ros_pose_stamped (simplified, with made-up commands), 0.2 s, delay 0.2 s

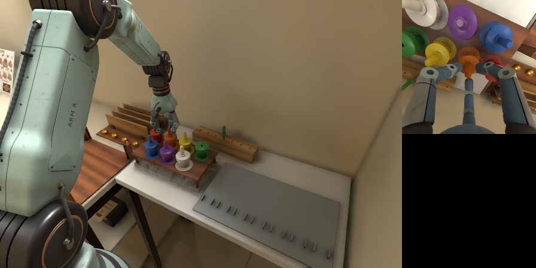R 450 233 151, 0 -2 -100, -1 100 -2, 30, tips 0 -23 147, 19 11 146, -20 12 146. Base. Camera 11 -340 644, 59 55 -60, 65 -76 -5
pose: {position: {x: 0.4499, y: 0.2328, z: 0.1509}, orientation: {x: 0.005, y: -1.000, z: 0.010, w: 0.002}}
gripper: {position: 0.0297}
thumb: {thumb_x: 0.0000, thumb_y: -0.0231, thumb_z: 0.1465}
index: {index_x: 0.0192, index_y: 0.0114, index_z: 0.1460}
middle: {middle_x: -0.0201, middle_y: 0.0116, middle_z: 0.1464}
base: {forward: 0.0000, left: 0.0000, turn_left: 0.000}

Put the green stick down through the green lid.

pose: {position: {x: 0.4503, y: 0.2324, z: 0.1597}, orientation: {x: 0.005, y: -1.000, z: 0.010, w: 0.001}}
gripper: {position: 0.0310}
thumb: {thumb_x: 0.0000, thumb_y: -0.0241, thumb_z: 0.1465}
index: {index_x: 0.0206, index_y: 0.0113, index_z: 0.1468}
middle: {middle_x: -0.0204, middle_y: 0.0122, middle_z: 0.1464}
base: {forward: 0.0000, left: -0.0001, turn_left: 0.000}
